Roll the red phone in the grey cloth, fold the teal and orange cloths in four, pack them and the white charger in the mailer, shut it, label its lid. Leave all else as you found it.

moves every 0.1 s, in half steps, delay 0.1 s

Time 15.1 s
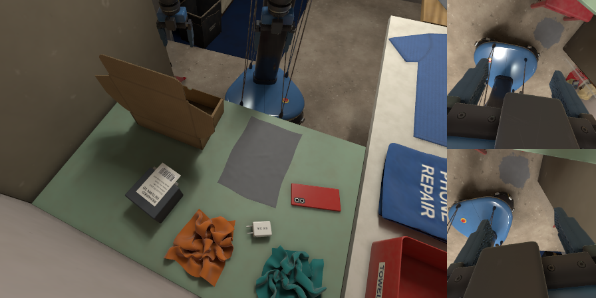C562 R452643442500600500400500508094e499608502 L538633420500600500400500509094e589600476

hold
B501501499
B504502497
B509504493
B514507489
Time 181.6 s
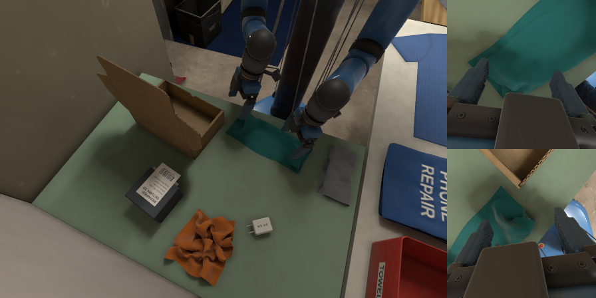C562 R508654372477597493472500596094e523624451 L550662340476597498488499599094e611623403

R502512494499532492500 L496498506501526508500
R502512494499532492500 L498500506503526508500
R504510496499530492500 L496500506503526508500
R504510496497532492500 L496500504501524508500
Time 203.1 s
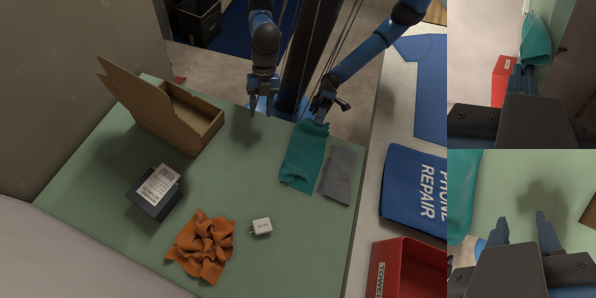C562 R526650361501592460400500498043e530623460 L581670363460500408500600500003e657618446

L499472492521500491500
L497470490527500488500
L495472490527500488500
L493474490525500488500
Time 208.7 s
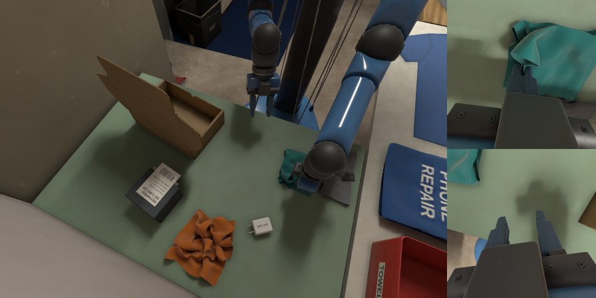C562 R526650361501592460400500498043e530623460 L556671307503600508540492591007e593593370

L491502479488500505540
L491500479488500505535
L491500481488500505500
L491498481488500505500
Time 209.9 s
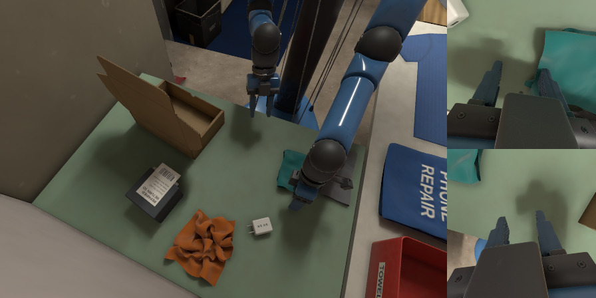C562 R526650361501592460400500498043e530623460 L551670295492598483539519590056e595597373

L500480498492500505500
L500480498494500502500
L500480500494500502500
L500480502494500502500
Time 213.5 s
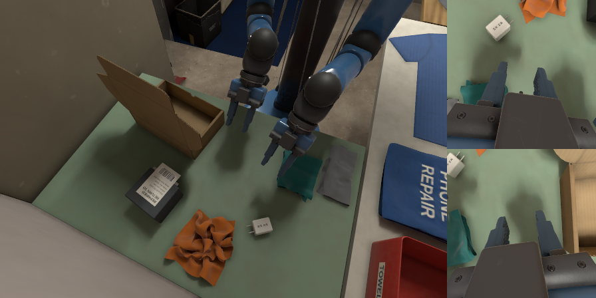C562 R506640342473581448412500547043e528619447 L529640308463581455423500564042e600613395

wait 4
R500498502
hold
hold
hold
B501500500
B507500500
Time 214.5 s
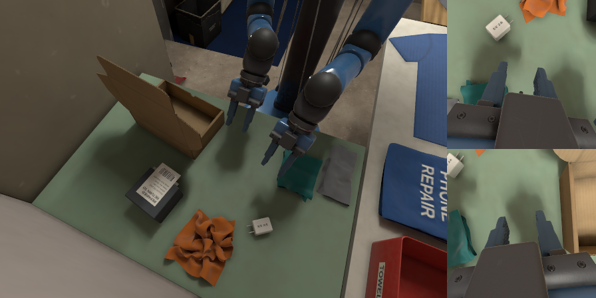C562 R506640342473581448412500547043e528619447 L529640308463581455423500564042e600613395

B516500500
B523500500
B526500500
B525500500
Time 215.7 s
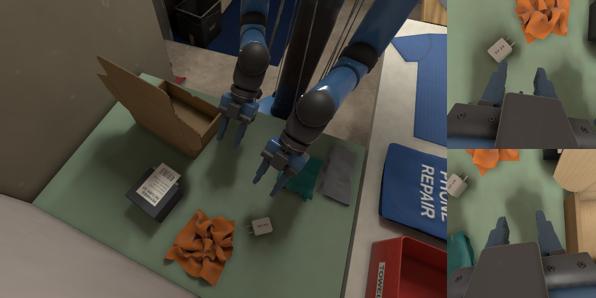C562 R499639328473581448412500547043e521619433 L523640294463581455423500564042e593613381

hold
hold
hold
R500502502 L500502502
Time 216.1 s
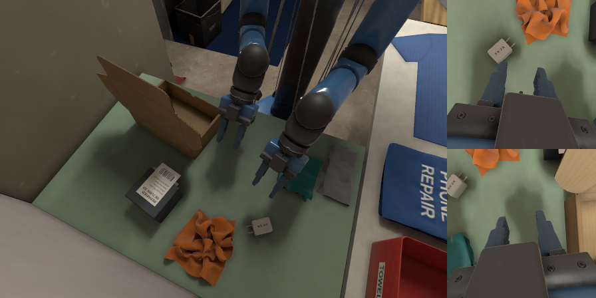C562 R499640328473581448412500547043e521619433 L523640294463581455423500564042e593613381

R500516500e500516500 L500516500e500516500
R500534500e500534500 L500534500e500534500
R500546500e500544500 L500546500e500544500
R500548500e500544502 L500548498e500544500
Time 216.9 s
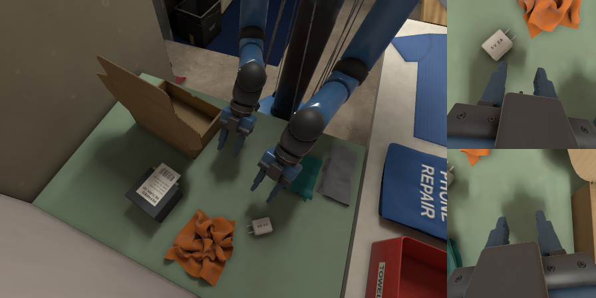C562 R499654328473581448412500547043e521632434 L522654294463581455423500564042e593626381

hold
hold
hold
hold
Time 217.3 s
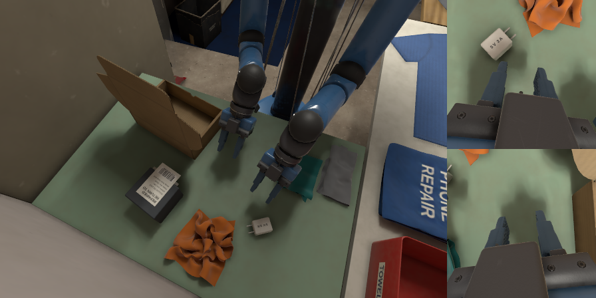C562 R499655328473581448412500547043e521634433 L522655294463581455423500564042e593628381

R500500504 L490502493500502500465
R501500508502498500500 L477504483498504502500
R501500512 L466506476498506502500
R499498516502498498500 L460510472498508502500
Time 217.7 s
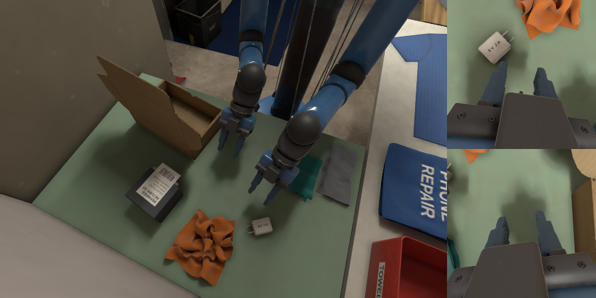C562 R499655329473581448411500546043e521635434 L519656292461580455424500566042e590626378

R499498518502496498500 L460514472498508502500
R501498516502496500500 L462516474498508502500
R501496516504498500500 L464518474498508502500
R499496516504496500500 L466522474498508502500
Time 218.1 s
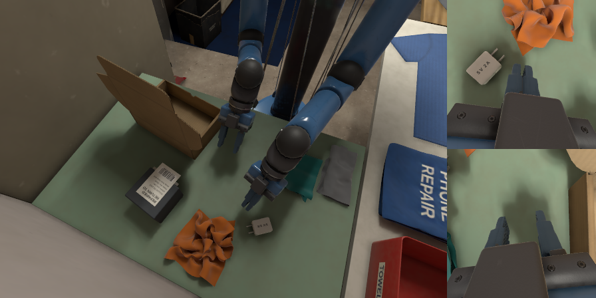C562 R499654332475582449410500544043e521635436 L510659285457579457429500570004e585620372

R499498518502496498500 L468528476498508502500
R501496518502496498500 L471532478500506500500
R501494518502496500500 L473536480500506500500
R501494516502496500500 L477538481
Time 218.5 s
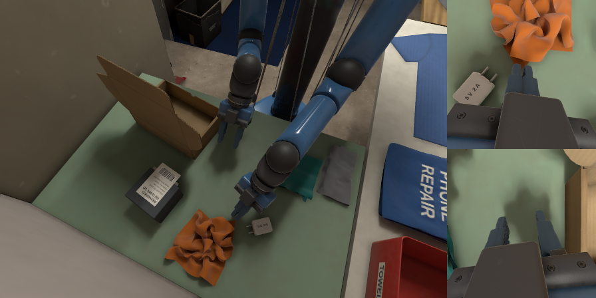C562 R499653336477584450409500541043e521636439 L503666280455579459433500574004e580612365

R501496514504498498500 L483532485500502500500
R501496510 L489520491500502500500
R500498506 L496510496
hold
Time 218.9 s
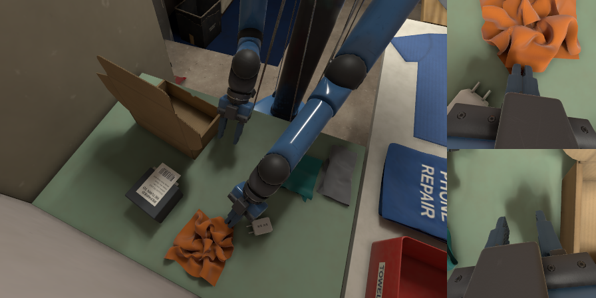C562 R499652339479585451408500540043e521636440 L500672277454579460434500575004e576606361

hold
hold
hold
hold
R500500498 L500500498
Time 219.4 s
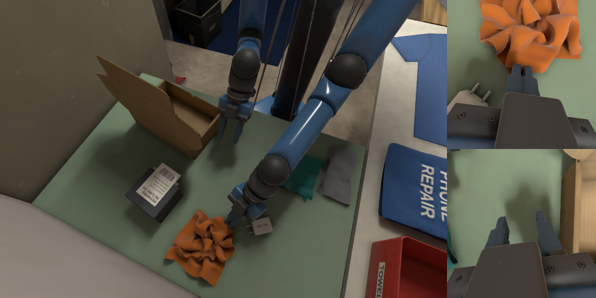C562 R499653339479585451408500540043e521636440 L500672277454579460434500575004e576606361

hold
hold
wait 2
L500502500
L500506500
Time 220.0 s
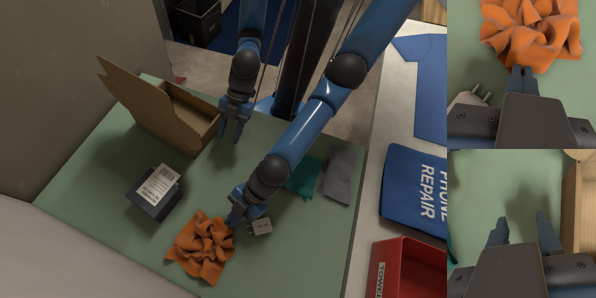C562 R499653339479585451408500540043e521636440 L500672277454579459434500575004e576606361

L500506500
hold
hold
hold
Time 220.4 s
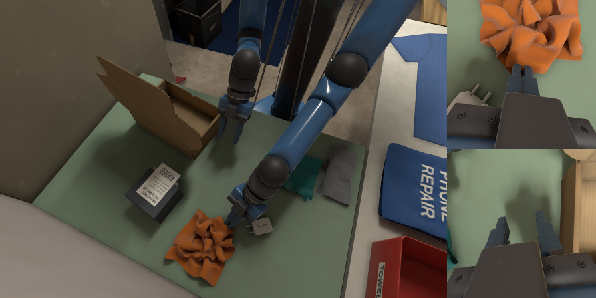C562 R499653339479585451408500540043e521636440 L500672277454579459434500575004e576605360

L502506506
L509506515
L514508527
L519508539
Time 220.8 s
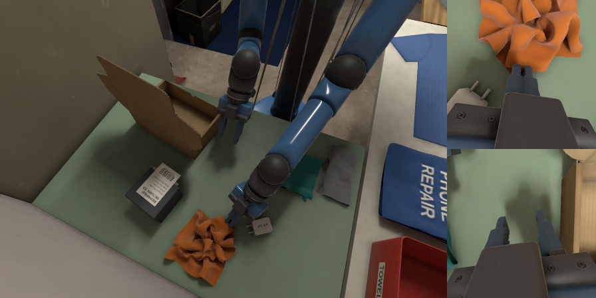C562 R499653339479585451408500540043e521636440 L501672279454578459434500575005e578610364

L523506545
L523506547
L521508545
L521508545
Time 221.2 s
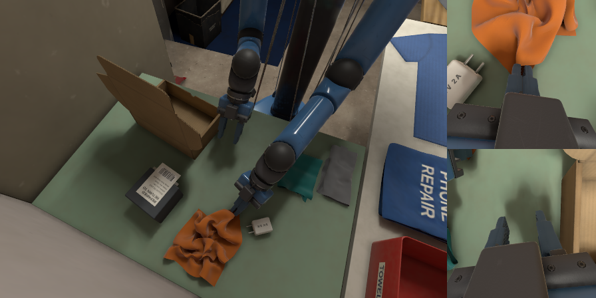C562 R499653339479585451408500540043e521636440 L506672288453578459434500575004e585621373

L523508545502502498500
L523508545
L523508545502502500500
L523508545502504500500
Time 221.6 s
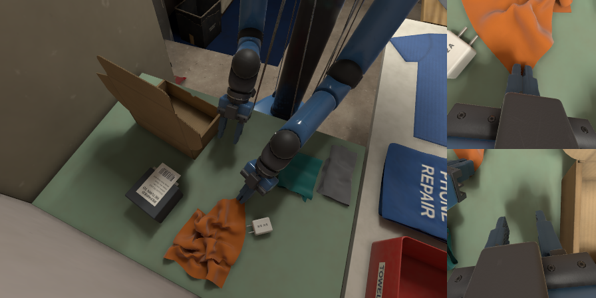C562 R499653339479585451408500540043e521636440 L510672298453578459435500576005e591627381

L525508545
L527508542502502498500
L524506537502502498500
L520506527
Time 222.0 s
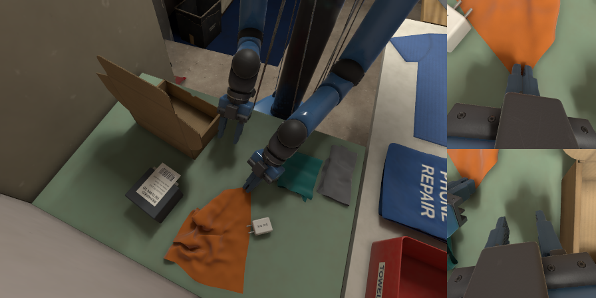C562 R499653339479585451408500540043e521636440 L516672306453579460436500577005e597632389

L513506517
hold
hold
hold
L500498502502500500533
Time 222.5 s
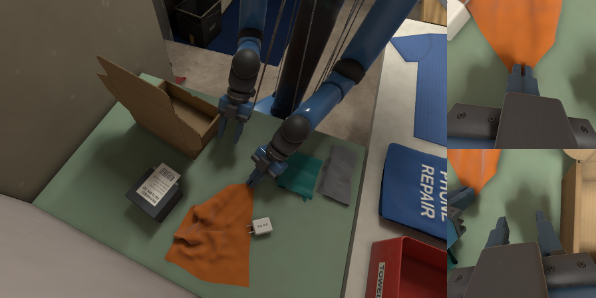C562 R499653339479585451408500540043e521636440 L517672308452579460436500577004e598633390

L500496502
L498494500502496498500
L496492498502492498500
L492492495502490498500
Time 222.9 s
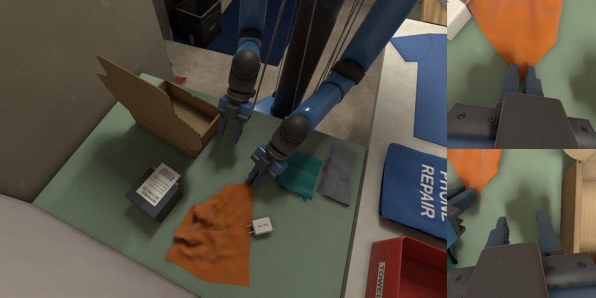C562 R499653339479585451408500540043e521636440 L517671308454579460434500575027e597633390

L489494491504490498500
L487496487504490498500
L487500485502490496500
L487506489502492496500
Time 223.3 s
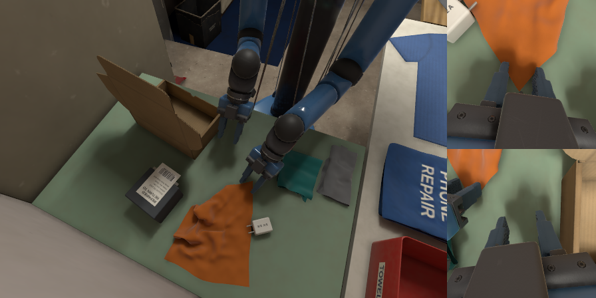C562 R499653339479585451408500540043e521636440 L515671305458581459429499570037e594631388

L489508491502494498500
L494508492502496500500
L498506494500496500500
hold
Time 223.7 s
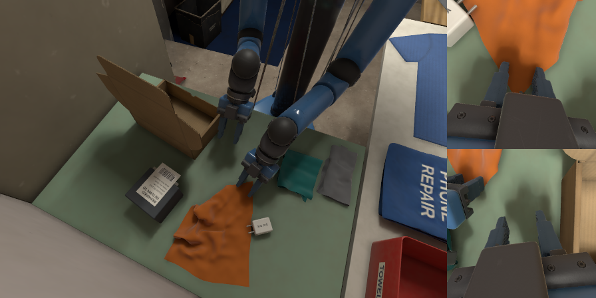C562 R499653339479585451408500540043e521636440 L512672303461582458426499567037e591629385

hold
L498498498
L498496496
L496498494
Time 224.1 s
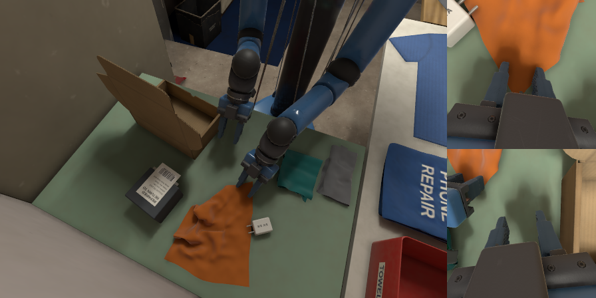C562 R499653339479585451408500540043e521636440 L512672303462582458426500567037e590629385

L496500494
hold
hold
L500500500
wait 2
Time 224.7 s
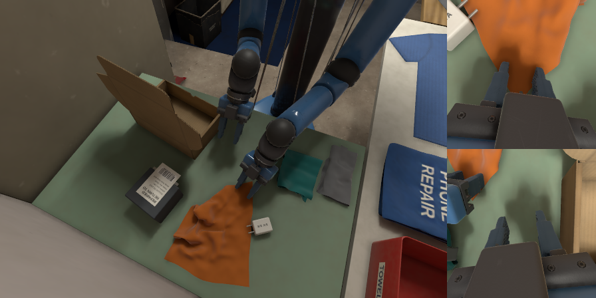C562 R499653339479585451408500540043e521636440 L512673302462582458426500567037e590628384

L500502500
hold
L500504500
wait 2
L500504500500500500490
L500506500500500500490
L500506500500500500490
hold
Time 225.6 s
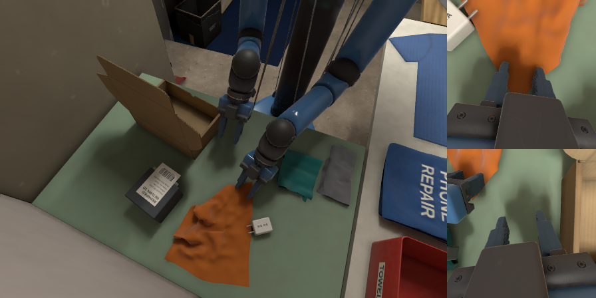C562 R499653339479585451408500540043e521636440 L512673302461582457426500567032e590628384

L500506500502500498490
L500506502502500498490
L502506502502500500490
L502508502500500500491
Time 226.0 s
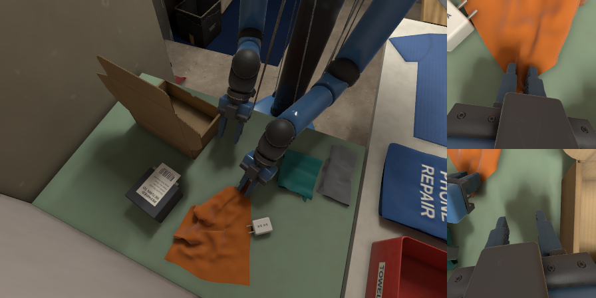C562 R499653339479585451408500540043e521636440 L511673302462582458426500567012e590628384

L502508500500500500494
hold
L502508500502498498495
R498500498
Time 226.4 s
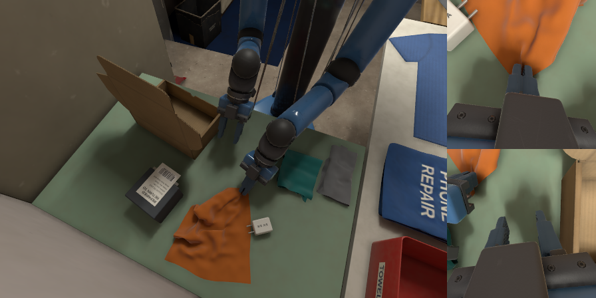C562 R499653339479585451408500540043e521636440 L512673302461582457426500567002e590628384

hold
hold
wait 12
R500500498500502500465 L504500502500508500500
L508494503500518500500
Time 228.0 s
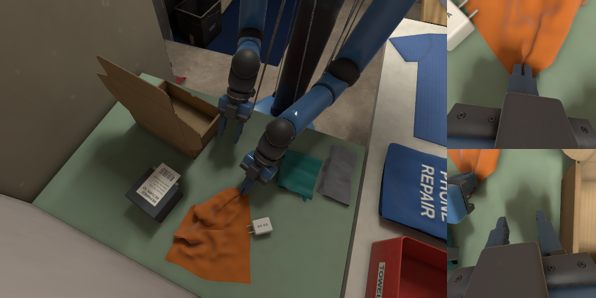C562 R499653339479585451409500540043e521636439 L512673302462582457426500567002e590628384

R502500498500504500500 L510486503500524500500
R502500496500506500500 L512480503500530500500
R500500494498506502500 L514480505500532500500
R499500492498504502500 L512480507502534500500
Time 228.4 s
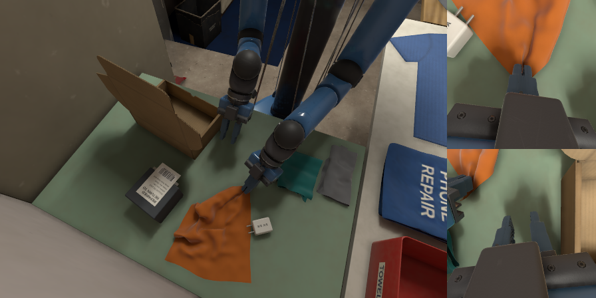C562 R499653338477585452410500544013e521636439 L514669303454582466440500580002e593629383

R501502490500506500500 L512484505502534500500
R501502486498508500500 L514486503500532500500
R502504474498512502500 L516488505500530500500
R504510462496518502500 L518488505500530500500
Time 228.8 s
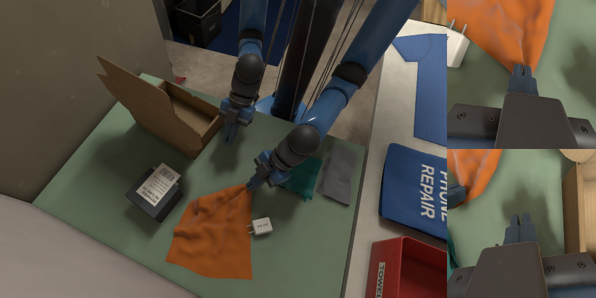C562 R499653335473584452413500549005e522635435 L517666304447582478462500592002e595628380

R503512448496520502500 L518490505500530500500
R498514442496518502500 L516492505500528500500
R492514442496516504500 L512494505500524500500
R485514449496516502500 L508496503502520500500
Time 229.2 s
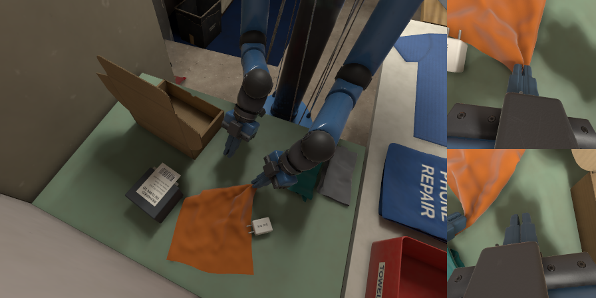C562 R499656323465582454420500560005e523631425 L521664305444582490483500598002e597627377

R481512453496512502500 L504498502502512500500
R477510453498508502500 L504498502500506500500
R477510453498506502500
R477510453496506502500 L502498502500502500500
